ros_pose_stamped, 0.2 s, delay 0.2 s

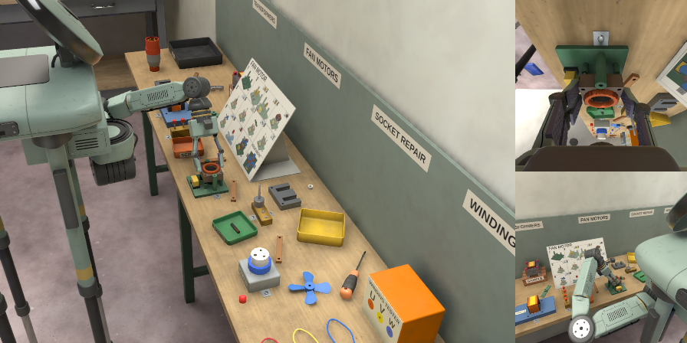R 524 81 69, 1 -53 -85, 100 2 0, 62. Base. Camera 186 -1276 1037, 28 76 -58, 95 -32 3
pose: {position: {x: 0.5238, y: 0.0812, z: 0.0693}, orientation: {x: 0.673, y: 0.686, z: -0.193, w: 0.198}}
gripper: {position: 0.0622}
base: {forward: 0.0000, left: 0.0000, turn_left: 0.000}

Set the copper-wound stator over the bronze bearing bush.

pose: {position: {x: 0.5235, y: 0.0816, z: 0.0639}, orientation: {x: 0.673, y: 0.686, z: -0.194, w: 0.199}}
gripper: {position: 0.0524}
base: {forward: -0.0001, left: -0.0001, turn_left: 0.000}
